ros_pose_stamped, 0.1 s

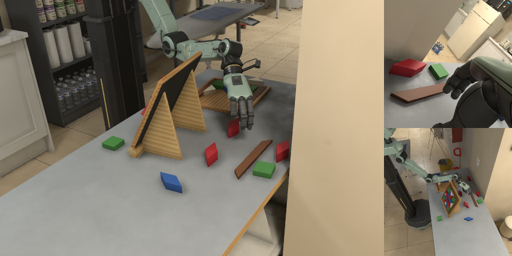R 765 -305 87, 11 -13 -98, 61 -77 17, 59, tips 19 17 149, 30 95 150, 8 95 150, -13 48 79. Base. Camera 1323 -1398 755, -51 71 -49, 83 56 -5
pose: {position: {x: 0.7648, y: -0.3053, z: 0.0870}, orientation: {x: 0.941, y: 0.327, z: 0.030, w: 0.081}}
gripper: {position: 0.0592}
thumb: {thumb_x: 0.0194, thumb_y: 0.0170, thumb_z: 0.1488}
index: {index_x: 0.0304, index_y: 0.0952, index_z: 0.1499}
middle: {middle_x: 0.0080, middle_y: 0.0953, middle_z: 0.1495}
ring: {ring_x: -0.0133, ring_y: 0.0480, ring_z: 0.0794}
base: {forward: 0.0000, left: 0.0000, turn_left: 0.000}

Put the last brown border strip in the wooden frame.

pose: {position: {x: 0.7816, y: -0.3266, z: 0.0810}, orientation: {x: 0.956, y: 0.277, z: 0.028, w: 0.095}}
gripper: {position: 0.0594}
thumb: {thumb_x: 0.0196, thumb_y: 0.0168, thumb_z: 0.1488}
index: {index_x: 0.0304, index_y: 0.0953, index_z: 0.1500}
ring: {ring_x: -0.0133, ring_y: 0.0480, ring_z: 0.0795}
